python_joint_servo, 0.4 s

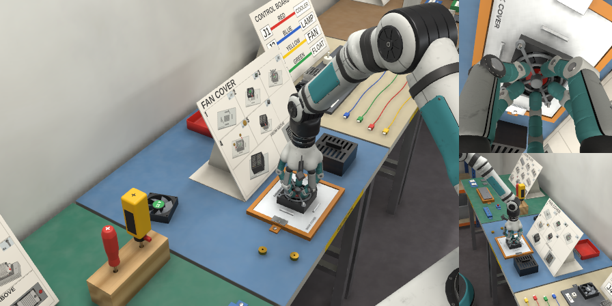R joints 11 46 93 0 40 -3, 623 -113 53, 0 0 -100, 99 -14 0, 32, tips 0 -24 146, 23 -7 147, 15 20 146, -14 19 147, -22 -7 146. Torso joints 707. Base. Camera -108 618 922, 66 -46 -59, -58 -82 -1
arm.servo_j([0.199, 0.809, 1.632, 0.002, 0.701, -0.057])
arm.gripper.move(0.032)
arm.move_thumb(0.000, -0.024, 0.146)
arm.move_index(0.023, -0.007, 0.147)
arm.move_middle(0.015, 0.020, 0.146)
arm.move_ring(-0.014, 0.019, 0.147)
arm.move_little(-0.022, -0.007, 0.146)
torso.move(0.707)
base.move(0.000, 0.000, 0.000)

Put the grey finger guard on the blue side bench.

arm.servo_j([0.198, 0.812, 1.630, 0.003, 0.698, -0.059])
arm.gripper.move(0.023)
arm.move_thumb(0.000, -0.019, 0.147)
arm.move_index(0.016, -0.005, 0.147)
arm.move_middle(0.011, 0.015, 0.147)
arm.move_ring(-0.010, 0.014, 0.147)
arm.move_little(-0.016, -0.005, 0.147)
